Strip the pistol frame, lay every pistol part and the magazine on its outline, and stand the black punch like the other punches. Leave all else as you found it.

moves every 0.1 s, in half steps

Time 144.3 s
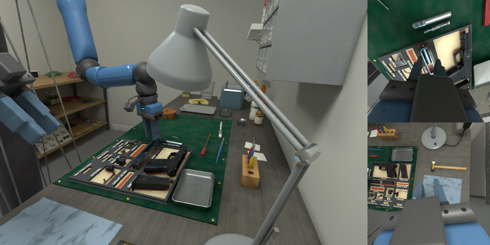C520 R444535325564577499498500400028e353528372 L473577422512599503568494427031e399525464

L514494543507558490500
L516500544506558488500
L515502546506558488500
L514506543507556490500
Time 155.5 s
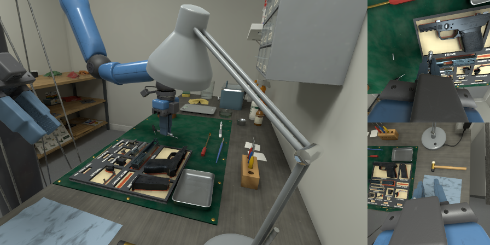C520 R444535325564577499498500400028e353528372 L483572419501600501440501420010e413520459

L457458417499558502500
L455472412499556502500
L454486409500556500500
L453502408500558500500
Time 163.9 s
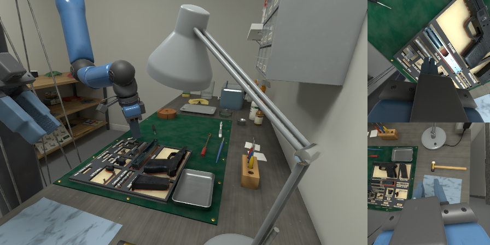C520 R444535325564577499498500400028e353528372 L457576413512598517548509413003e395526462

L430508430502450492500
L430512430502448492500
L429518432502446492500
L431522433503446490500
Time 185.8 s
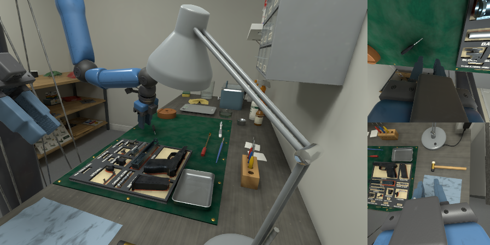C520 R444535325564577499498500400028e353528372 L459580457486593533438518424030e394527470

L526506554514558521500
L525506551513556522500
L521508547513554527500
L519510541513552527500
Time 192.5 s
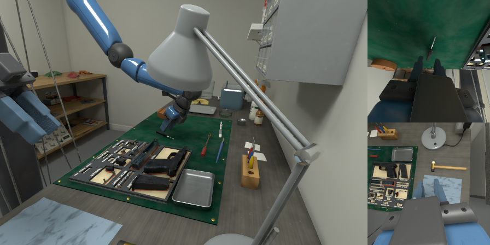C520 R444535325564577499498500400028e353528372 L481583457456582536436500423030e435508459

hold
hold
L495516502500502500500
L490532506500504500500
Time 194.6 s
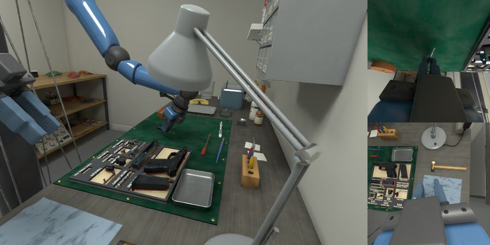C520 R444535325564577499498500400028e353528372 L481583457462586534436502423011e431511460

L517452475482490466500
L524450472477488457500
L528446467473488452500
L529444465471486451500
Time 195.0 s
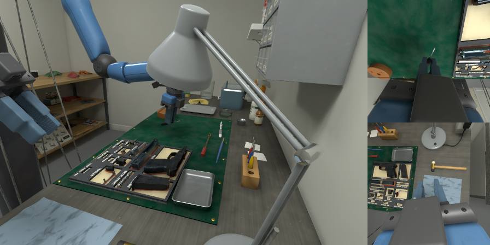C520 R444535325564577499498500400028e353528372 L486572450491599514445507417011e417520465

L532442465472486450500
L533438465473486448500
L533436465472486450500
L531436466472486450500
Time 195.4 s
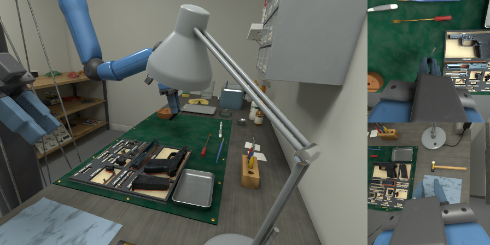C520 R444535325564577499498500400028e353528372 L494558442529596495457508410011e405524468

L531434466471486447500
L533432467471486447500
L532432469472486450500
L529432470474488451500
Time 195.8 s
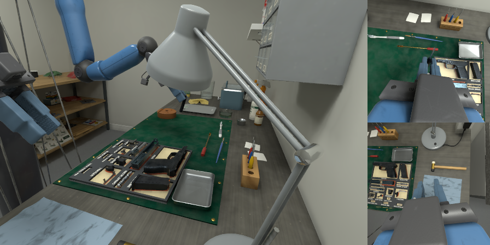C520 R444535325564577499498500400028e353528372 L500543435565574481470502405011e393527472

L522442475477490457500
L515458483482492469500
L509476491491496482500
hold
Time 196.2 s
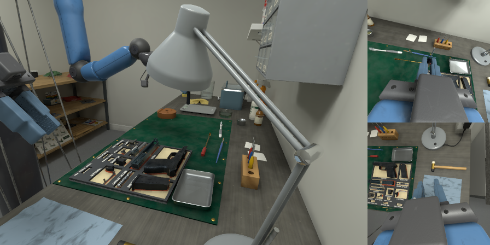C520 R444535325564577499498500400028e353528372 L503535432579557478474498403011e387527474

hold
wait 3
L502500501
hold
hold
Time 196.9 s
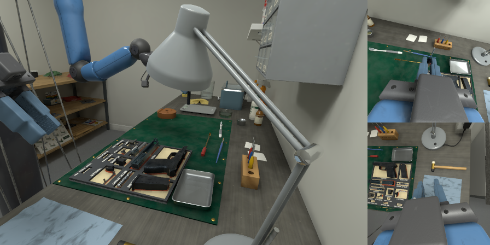C520 R444535325564577499498500400028e353528372 L504535432579557478474498403011e387527473

hold
R500504500 L500506500
R500516500e500516500 L500516500e499516502
R500528500e501532498 L497528501e500532500
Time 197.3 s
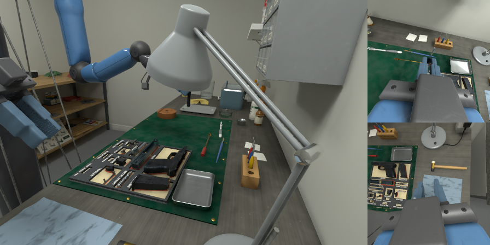C520 R444538325564577499498500400028e353529372 L504538432579557478474498403011e387529474

R500540500e500540500 L500538500e500540500
R500548500e496540503 L500548500e497540501
R500548500e496540503 L500548500e497540501
R500540500e499540502 L500540500e500540500
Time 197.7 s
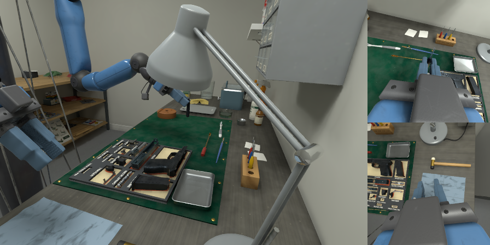C520 R444548325564577499498500400028e353538373 L504548432579557478474498403011e387538474

R497538501e500540500 L500538500e500540500
R497538501e500540500 L500538500e500540500
R500538500e500540500 L500538500e500540500
R500538500e500540500 L500538500e500540500
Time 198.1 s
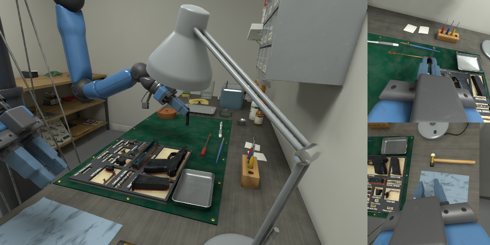C520 R444557325564577499498500400028e353547373 L504557432579557478474498403011e387547474

R500542500e500540500 L500542500e497540501
R500540500e500540500 L500540500e500540500
R500538500e500540500 L500536500e500540500
R500538500e500540500 L500536500e500540500
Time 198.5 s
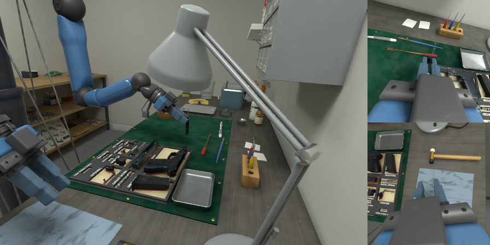C520 R444566325564577499498500400028e353556373 L504566432579557478474498403011e387556474

R500538500e500540500 L498540499e499540502
R500534500e501540498 L500534500e500540500
R500524500e505538496 L499524502e503538499
Re505522496 Le503522499
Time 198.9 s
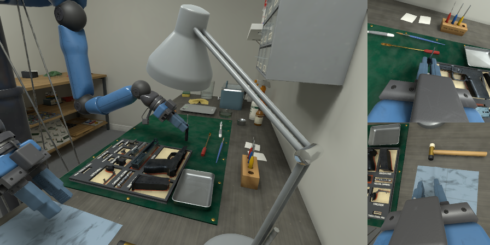C520 R444573325564577499498500400028e353565372 L503573432579558478474498403011e387564474

hold
hold
hold
L500502500
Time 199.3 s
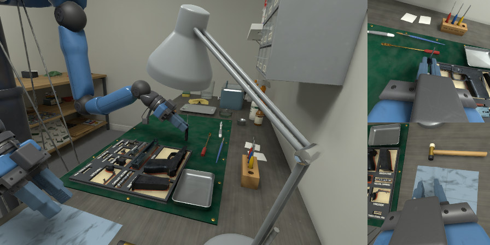C520 R444572325564577499498500400028e354565372 L503572432579557478474498403011e387565474

L501502498
L510496485
L524490467
L539486446
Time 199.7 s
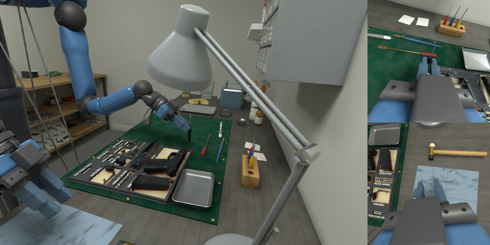C520 R444572325564577499498500400028e354565372 L507571427579557478474498403011e391565472

L552484425
L557486415
L560490414
L560492414498500499500
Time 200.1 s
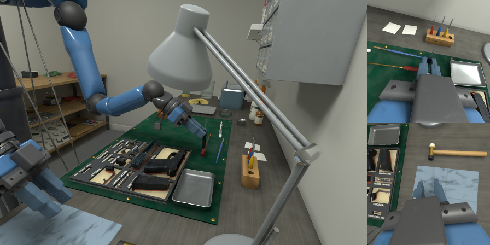C520 R444572325564577499498500400028e354565372 L521569409579557478475498403011e407560461

L560494414
L558496413
L558496413
L559498420
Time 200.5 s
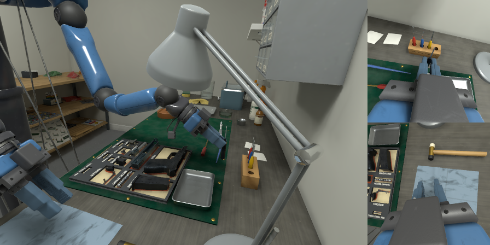C520 R444572325564577499498500400028e354565372 L534568389579557478475498403011e421551449

L555498427
L555498450
R499500502 L555500472
L552500486
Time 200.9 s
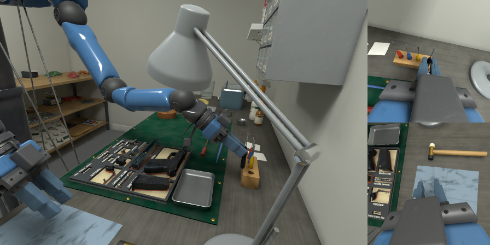C520 R444573325564577499498500400028e354565372 L547568379579557478474498403011e434539439

L546500490
L530500495
hold
hold
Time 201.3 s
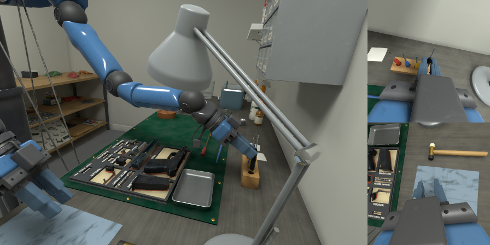C520 R444573325564577499498500400028e353565372 L552568378579557478474498403011e439532436

hold
hold
hold
hold
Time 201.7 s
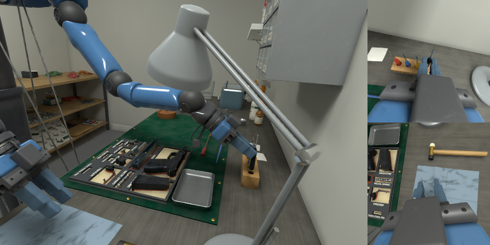C520 R444572325564577499498500400028e353565372 L552568378579557478474498403011e439533436

L500506500
L497512501
L497514501
L497516501
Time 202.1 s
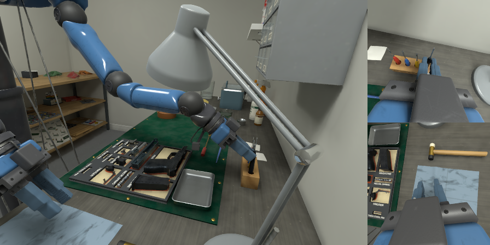C520 R444572325564577499498500400028e353565372 L551570378579557478474498403011e439533436

L500518500
L500520500
L500524500
L500526500
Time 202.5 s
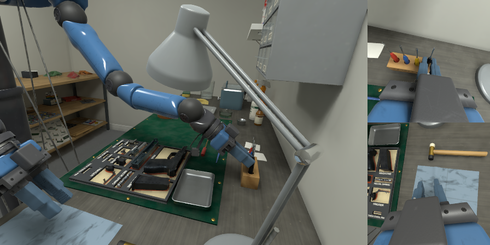C520 R444572325564577499498500400028e353565372 L551576378579557478474498403011e439532436

L500522500
L499518502
hold
hold
L498502499499500502510
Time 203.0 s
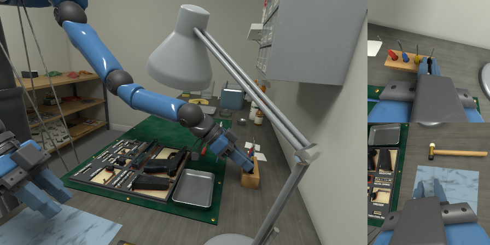C520 R444572325564577499498500400028e353565372 L551578378579557478474498403011e440532436

L498502499499500502508
hold
L500502500
hold
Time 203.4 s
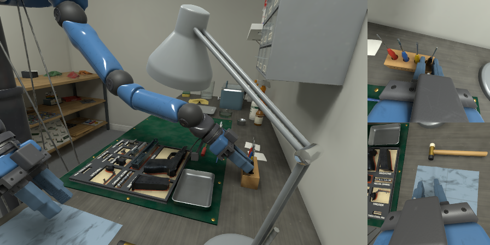C520 R444573325564577499498500400028e353565372 L551579378579557477474497403020e440531436

hold
L497498501
L484496505
L469496509
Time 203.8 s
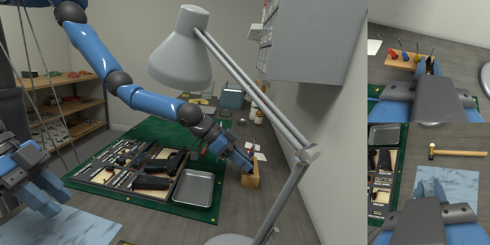C520 R444573325564577499498500400028e353565372 L550579379579557477474497403019e438534437

L461496511
L455492513500500500531
L447486516
L438478516
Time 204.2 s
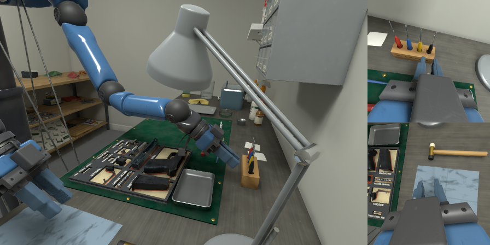C520 R444572325564577499498500400028e353565372 L540577381579558477474497403019e429544442

L427470519
L421466523
L429470520
L448478514
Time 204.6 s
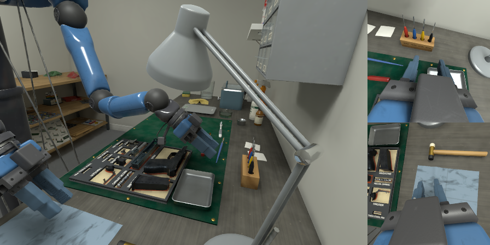C520 R444572325564577499498500400028e354565372 L523570386579558477474497403050e416554448

L474490507
hold
hold
hold
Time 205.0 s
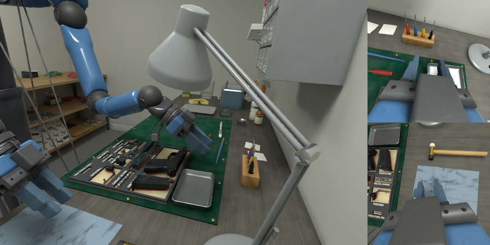C520 R444573325564577499498500400028e353565372 L520569387579558477474497403050e414555449

L500498500
hold
hold
hold
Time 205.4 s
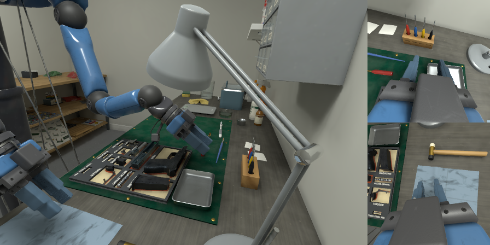C520 R444572325564577499498500400028e353565372 L520569387579558477474497403050e414555449

hold
hold
L498498499
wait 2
L500500500
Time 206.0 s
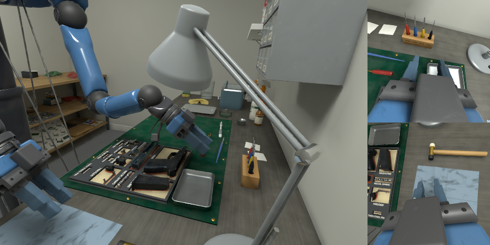C520 R444572325564577499498500400028e353565372 L520569386579558477474497403050e414555449

hold
hold
hold
hold
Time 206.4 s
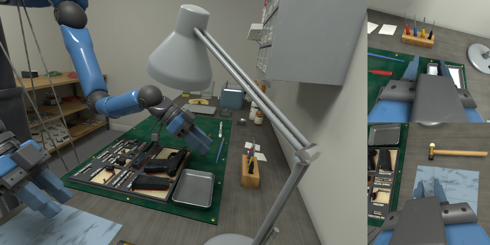C520 R444572325564577499498500400028e353565372 L520569386579558477474497403050e414555449

hold
hold
hold
hold
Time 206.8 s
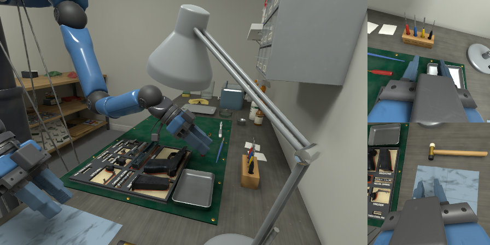C520 R444572325564577499498500400028e353565372 L520569386579558477474497403050e414555449

done
